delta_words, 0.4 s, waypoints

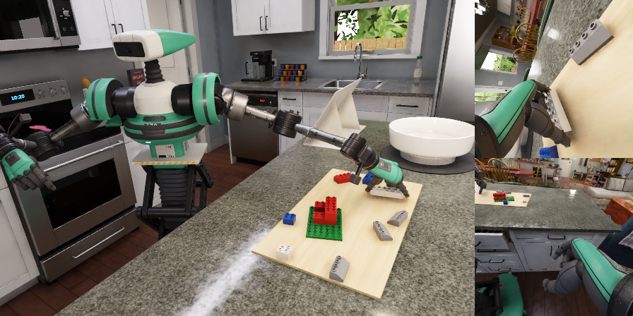R -593 391 891, 40 87 29, 57 2 -82, 31, tips 15 15 124, 15 79 125, 7 44 74, -10 40 66, -21 39 60. L 451 522 948, 22 87 44, -90 0 43, 71, tips 14 12 123, 15 -104 124, 6 -44 72, -10 -41 64, -21 -40 57. Base. Camera 1468, -3 36 93, 100 7 0

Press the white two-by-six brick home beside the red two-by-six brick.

R right 0 open 1t500500500i500500500m500500500r500500500l500499500 L left 5 up 22 near 2 cw 1 close 15t500487503i500511503m500500498r500500498l500500500 B500500500
